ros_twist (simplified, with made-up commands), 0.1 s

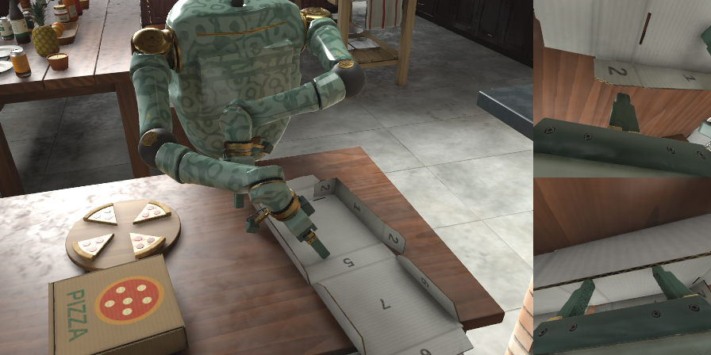R 609 -39 18, 1 52 -85, -100 1 0, 94. L 429 -147 41, 30 -16 -94, 95 -2 31, 0. Base. Camera 1359 -466 718, -78 33 -53, 41 91 -3

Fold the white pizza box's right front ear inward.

right_twist: {linear: {x: 0.000, y: 0.000, z: 0.000}, angular: {x: 0.00, y: 0.00, z: 0.00}}
right_gripper: {position: 0.095}
left_twist: {linear: {x: -0.048, y: 0.068, z: -0.036}, angular: {x: 0.00, y: 0.00, z: 0.00}}
left_gripper: {position: 0.000}
cmd_vel: {linear: {x: 0.000, y: 0.000}, angular: {z: 0.00}}
